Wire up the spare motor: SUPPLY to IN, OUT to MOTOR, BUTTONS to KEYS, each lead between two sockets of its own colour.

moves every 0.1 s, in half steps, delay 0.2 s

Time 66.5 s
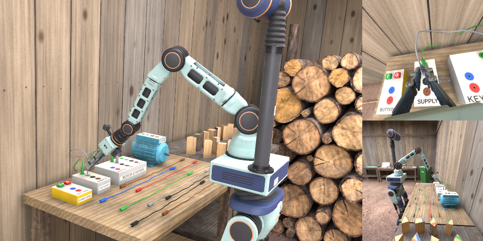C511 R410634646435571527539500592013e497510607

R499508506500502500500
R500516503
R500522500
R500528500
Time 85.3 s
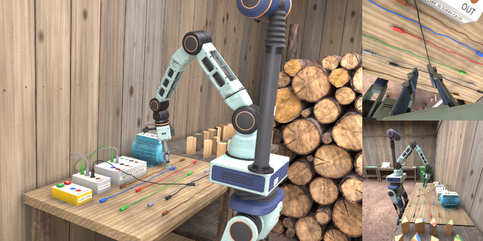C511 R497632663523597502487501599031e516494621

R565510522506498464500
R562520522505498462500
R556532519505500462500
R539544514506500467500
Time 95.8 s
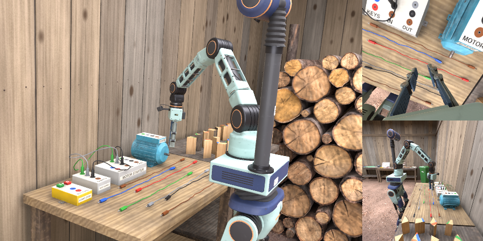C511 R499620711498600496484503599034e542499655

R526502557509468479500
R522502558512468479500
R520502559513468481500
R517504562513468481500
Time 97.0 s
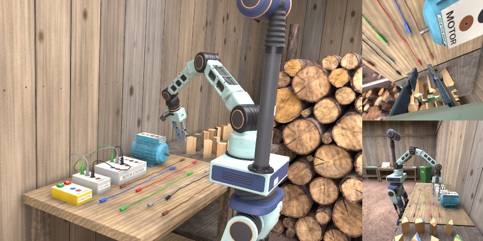C511 R511621750529589534423501563034e531514662

R506536550522468489500
R504546539523468491500
R502554530523468494500
R501566522521470495500
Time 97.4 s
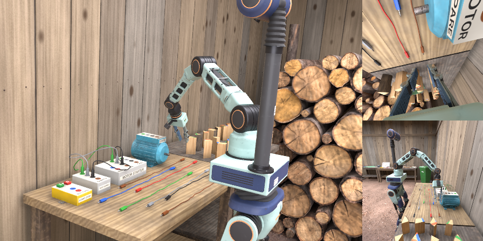C511 R513627763526581553410501543034e527518663

R499568513520476498500
R498568504514484500500
R496558498507492500500
R500544497504498499500
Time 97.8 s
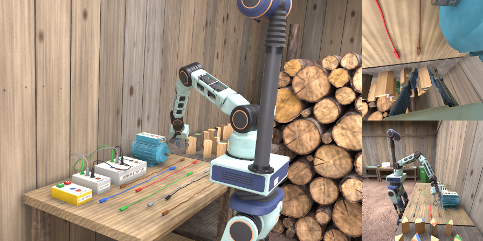C511 R513638768517572568403500524034e511530657

R502532499
R500516500
hold
hold
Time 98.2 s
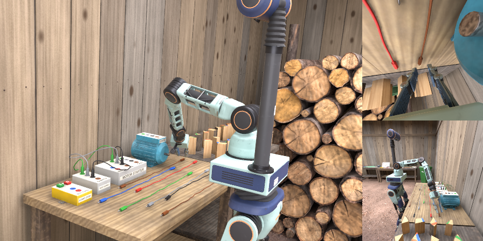C511 R513650768513568572402500518034e499546651

hold
hold
R502512499496498501497
R500522497493498500500
R500524497494498499500
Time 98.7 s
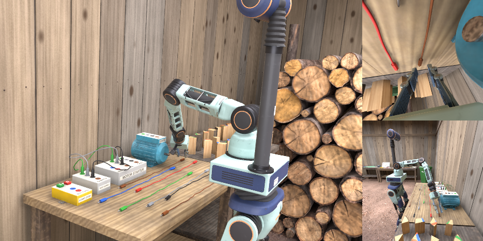C511 R513651768513568572402499519034e499547650

R499522496
R501516494498500501500
R502506499498500501500
hold
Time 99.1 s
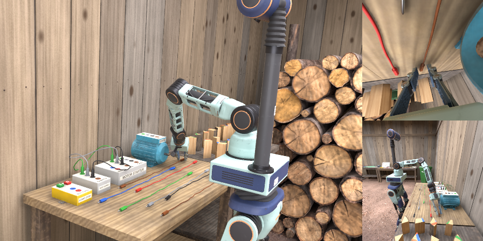C511 R513656767513570570402500517031e502547654

R500502500500500500476
hold
hold
hold
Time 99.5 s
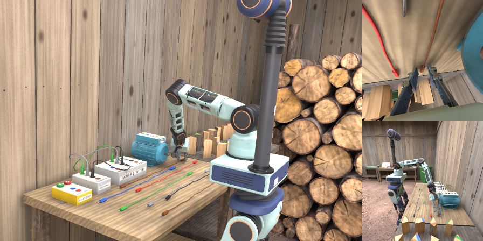C511 R513656767512571570402500517030e502547654

hold
hold
R500494500
R500468500
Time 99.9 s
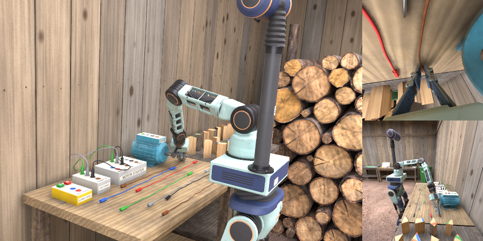C511 R513656767512571570402500517013e502547654

R503438500
R510414497496506501500
R521400492490512503500
R534392486483514504500
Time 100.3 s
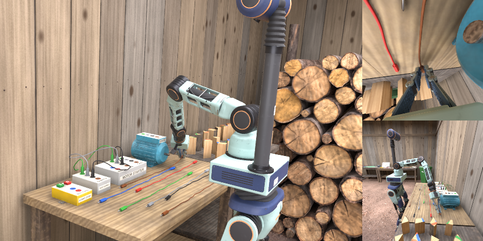C511 R513650767512571570401500517013e503541654

R546400475480520507500
R552404470479524508500
R558412464477526509500
R560414464477528509500
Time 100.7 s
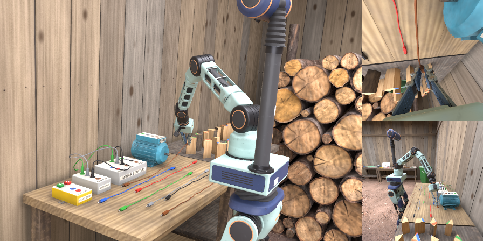C511 R520629764517577561404499528013e529513661

R558414464478528511500
R558416464479528512500
R554416459479530512500
R532428442480530514500
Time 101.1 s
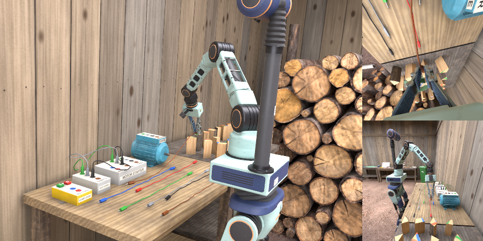C511 R531612757522586547410499545013e547500658

R505444425482530516500
R471474418482528516500
R442502416482528516500
R429522418483530517500
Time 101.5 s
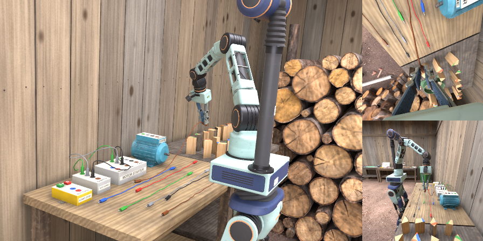C511 R539594744520594528424497565013e557491651

R423526417484530519500
R427522419487528519500
R429522421488528521500
R427522422490528520500
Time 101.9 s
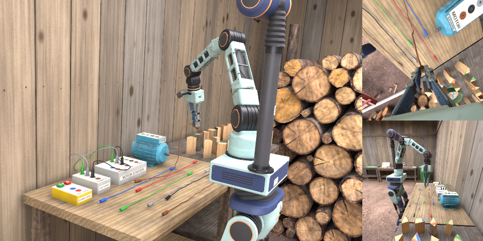C511 R525596726513598513440497580013e554488647

R426524420491528521500
R427522422491528521500
R427520422492528523500
R427522422494528522500
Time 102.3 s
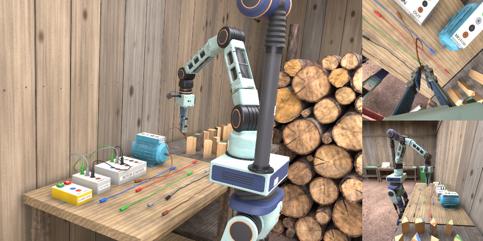C511 R509601708500600505460495591013e553486643

R427522422495528523500
R427522422496528522500
R427520422496528522500
R426522420499528523500
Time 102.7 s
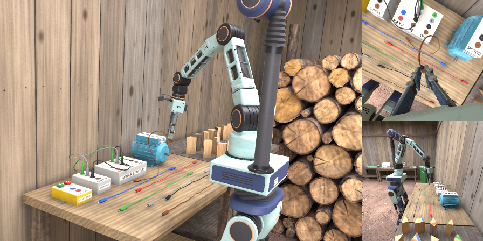C511 R493606691484599503481494598013e551483638

R428520424501528522500
R427520422501528522500
R427522422502528523500
R427522422504528522500
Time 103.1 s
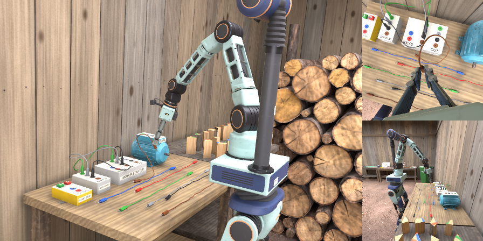C511 R479610676471595506501494600013e548481632

R427522422504528522500
R427520422505522521500
R427522419506518523500
R427520419506512523500
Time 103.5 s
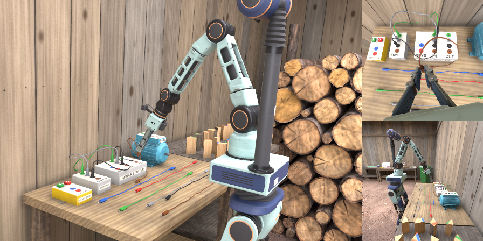C511 R462616657457588518527494596013e538482624

R427522422507506520500
R422524433507500520500
R419528445507500520500
R420530478503500515500
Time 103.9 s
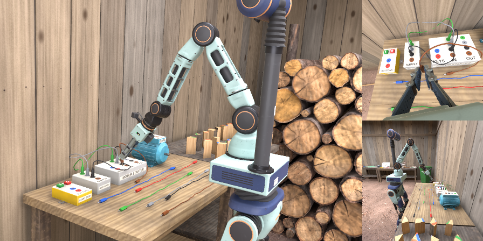C511 R448620642447580526537494593013e523486613

R426532506503498510500
R442534522
R462534522
R480530514
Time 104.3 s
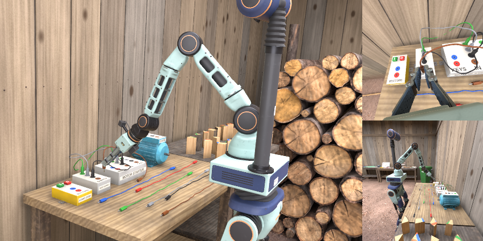C511 R430626634438572530538494592013e509497612

R495524506501500502500
R501512502
R500504500
hold
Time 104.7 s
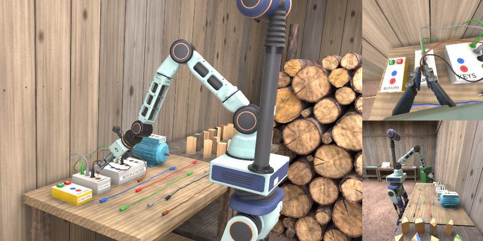C511 R423634638436571530537494593013e503503616

hold
hold
R502500506494500502500
R503500510490502503500
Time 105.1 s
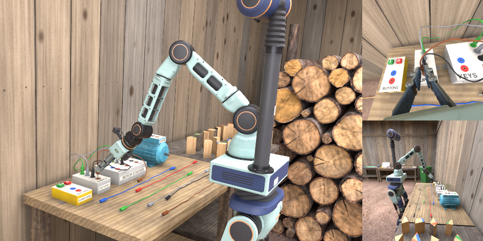C511 R423634638436571530537494593013e503504616

R503502510
R500506503
R499516498
R500524500
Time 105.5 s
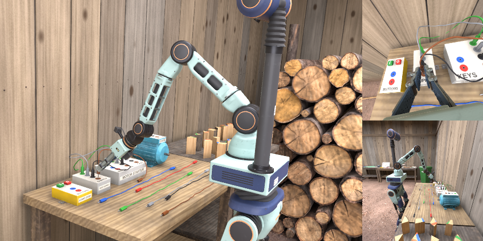C511 R423634639435571527538499592013e504504620

R500526500e488522518
R501528502e488524518
R501532502e487526512
R503536500499500498500e486526508
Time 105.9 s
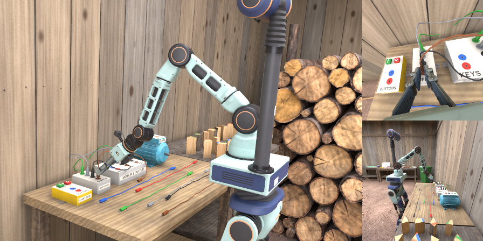C511 R423639639435571528538499592013e502507622

R503532500
hold
hold
R501512502
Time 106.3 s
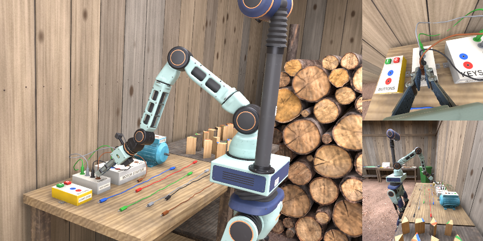C511 R423640639433568528538499593013e501510624

R501498502497500492510
R501496502
R501494502
hold
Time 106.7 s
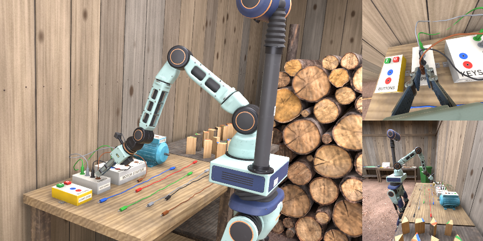C511 R423640639434570527538499593016e502509623

R503496498500500500508
R520478490499500498500
R543460484499500496500
R566454482494500485500
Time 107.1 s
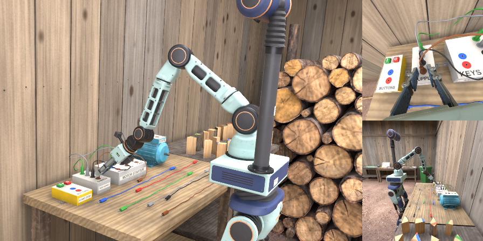C511 R424639639435571527538499593031e502508623

R578462486490498473500
R583476492488494467500
R579490497488488467500
R571498503490482468500
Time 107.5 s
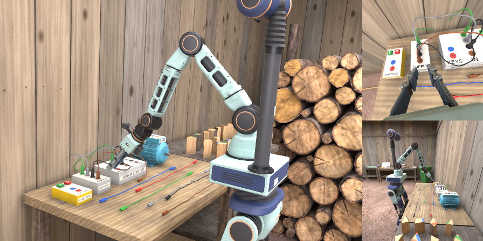C511 R439630636445580523537499593031e512495617

R566504507492476471500
R565506508492474471500
R562504507495474472500
R561504506497474472500
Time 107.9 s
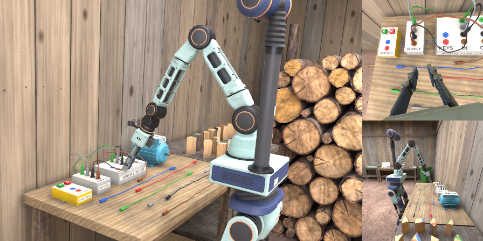C511 R453629636460591512525498597031e521488617

R562504505497472472500
R561504506499474474500
R562504507500474473500
R561504506502474472500
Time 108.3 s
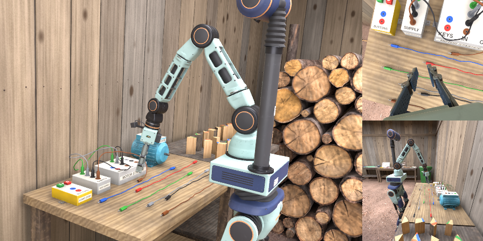C511 R466630637478598502504499600031e524487618

R561504506503474473500
R561504506506474474500
R561504506506474474500
R561504506507474473500
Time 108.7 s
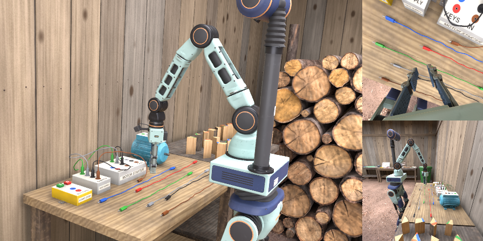C511 R482631639500600501482499598031e524487616

R562504507509474474500
R559502507510474476500
R562502507511472475500
R561502506513474473500
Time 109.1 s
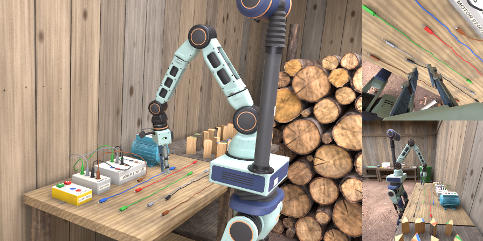C511 R493631640516598507465499594031e521487612

R561504506514474475500
R562504507515474477500e477510455
R560504509516474478500
R559506507516474478500
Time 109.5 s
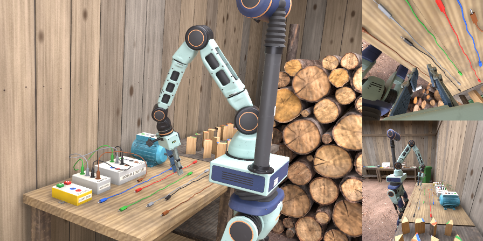C511 R508632642533592523444500583031e518488606

R558510505518474480500
R555520505519474482500
R550530504520474480500
R538540505520478483500
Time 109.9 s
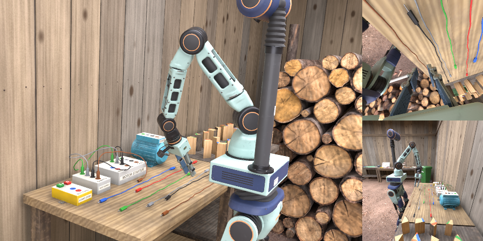C511 R521633644540582541428500570031e513492594

R527548503518482487500
R516554501513486491500
R507554500508492494500
R502542499
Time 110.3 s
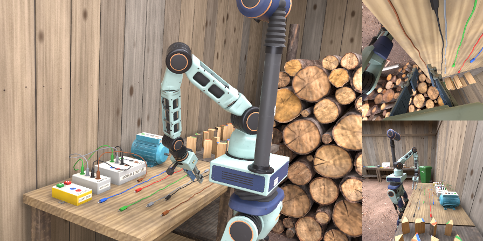C511 R529642645541570559418500557031e500508576

R500530500
R500516500
hold
hold
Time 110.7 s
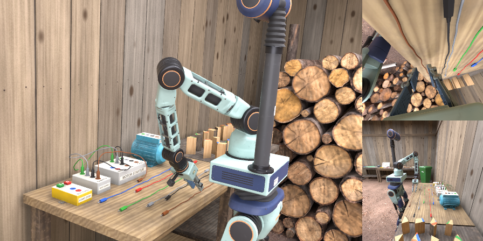C511 R529650645541568561417500556031e494521569

hold
hold
hold
R493480490
R486458478
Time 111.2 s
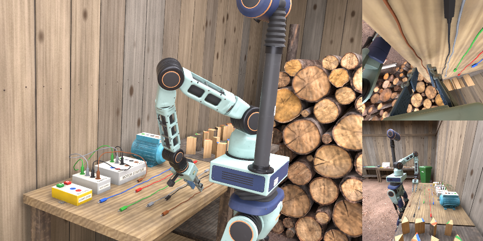C511 R529651645541568561417500556031e493522569

R480438468
R477430465
R481440470
R486456478
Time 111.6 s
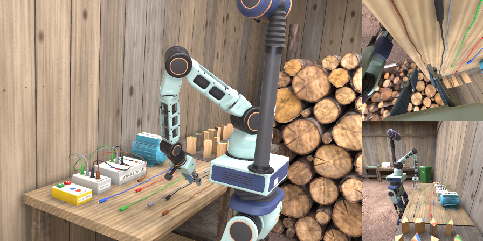C511 R526641640540568561417499556031e499511571

R492476489
hold
hold
hold
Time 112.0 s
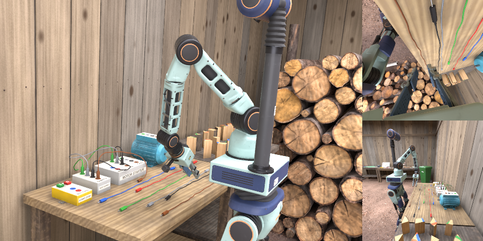C511 R523633635540568561417499556031e508500573

hold
R486508478
R475516454497502500500
R467524437497504500500
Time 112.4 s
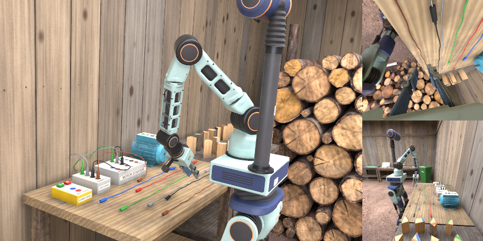C511 R523633636541568561417500556031e508500573

R464534432497504502500
R469542439497504502500
R476546453496504501500e478538479
R486546473e477538482
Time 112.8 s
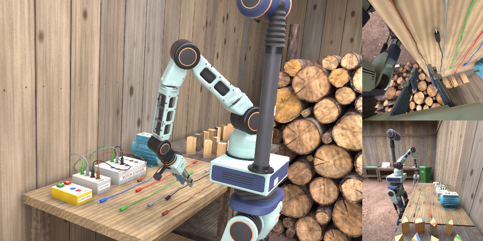C511 R517638624541569559418500557031e505504570

R493542487497502502500
R498534497
R500524500
R500512500
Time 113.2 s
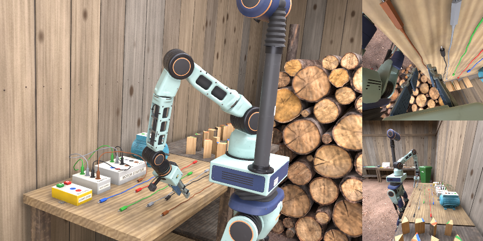C511 R513648617542570557419501559031e500513566

hold
hold
hold
hold
R500492500500510500500
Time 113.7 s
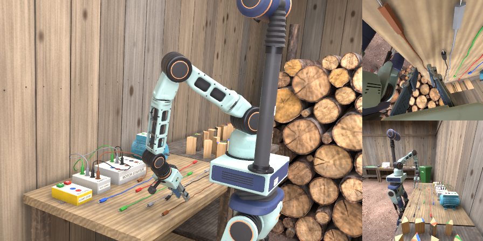C511 R513651617542571557419500559031e498515566

R500486500500522500500
R500486500500530500500
R502490499500534500500
R502490499499538498500
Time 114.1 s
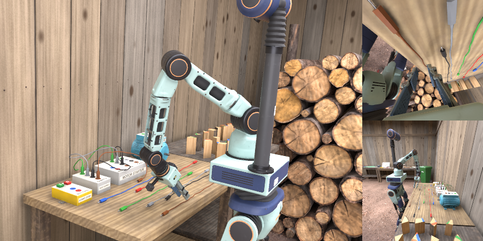C511 R513649617548571552426500567031e498514569

R500490500499538498500
R500492500500538500500
R502492499500538500500
R502492499500536500500
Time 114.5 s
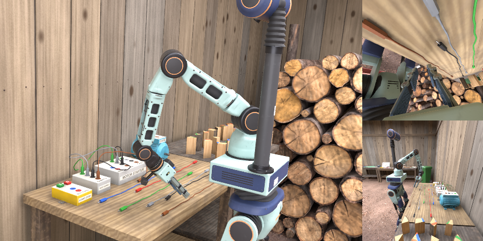C511 R513647616560571537448501585031e495513580

R500492500500538500500
R501492502500538500500
R501492502499536498500
R501492502499538498500
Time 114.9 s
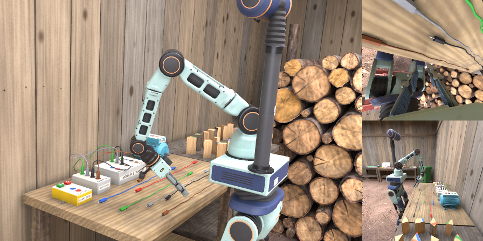C511 R514645616568571518474500597031e494513589

R503492500500538500500
R504492502500536500500
R502494503500538500500
R503494505500538500500
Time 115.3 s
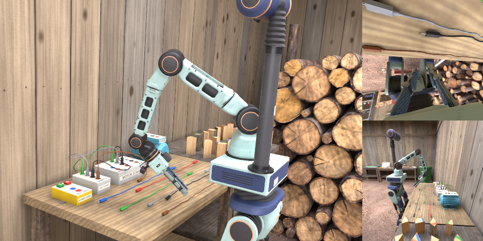C511 R514643616571571499502500600031e494513599

R503494505500538500500
R503496505500536500500
R503496505500536500500
R503496505497538500500
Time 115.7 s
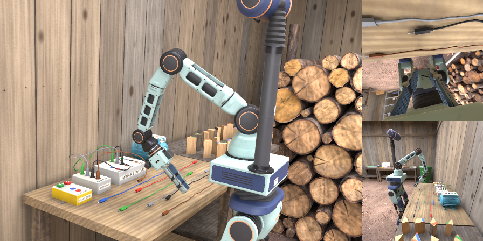C511 R515642617567571479530500595031e495512609

R503498505497538500500
R505500507500536500500e511500536
R505500507500536500500e512498531
R503498508500538500500
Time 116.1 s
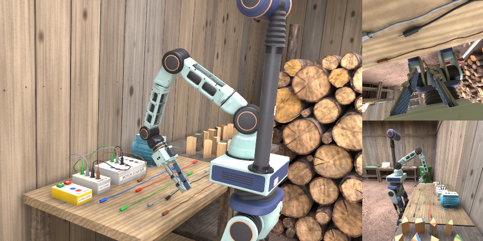C511 R516642618559570460556501583031e498512618

R503500508500538500500
R505500507500536500500
R505500507500538500500
R503502508500538500500
